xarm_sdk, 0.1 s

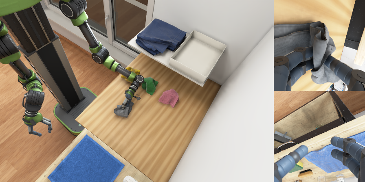R 376 -362 231, 41 -11 -91, 33 94 4, 37, tips 0 -27 146, 12 27 146, -12 27 146. L 562 116 54, 14 -77 -62, 11 -62 78, 6, tips 0 12 146, 12 -11 146, -12 -10 147. Base. Camera 953 -297 1241, -30 43 -85, 77 64 5
right.set_servo_cartesian([375.8, -361.9, 231.1, 177.6, 24.7, 159.4])
right.set_gripper_position(250)
right.move_thumb(0.0, -27.5, 145.6)
right.move_index(11.5, 26.7, 146.2)
right.move_middle(-11.5, 26.7, 146.3)
left.set_servo_cartesian([562.0, 115.9, 54.1, 128.7, -0.2, 10.4])
left.set_gripper_position(39)
left.move_thumb(0.0, 12.0, 145.5)
left.move_index(11.5, -11.4, 146.4)
left.move_middle(-11.5, -10.4, 146.7)
base.move(0.0, 0.0, 0.0)

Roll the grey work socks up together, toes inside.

right.set_servo_cartesian([375.9, -361.8, 231.1, 177.6, 24.7, 159.4])
right.move_thumb(0.0, -27.7, 145.5)
right.move_index(11.5, 26.9, 146.1)
right.move_middle(-11.5, 26.6, 146.2)
left.set_servo_cartesian([560.5, 127.1, 52.9, 131.2, -0.1, 9.8])
left.set_gripper_position(0)
left.move_thumb(0.0, -20.0, 126.5)
left.move_index(11.5, 14.3, 133.5)
left.move_middle(-11.5, 14.9, 133.1)
base.move(-0.1, 0.2, 0.0)
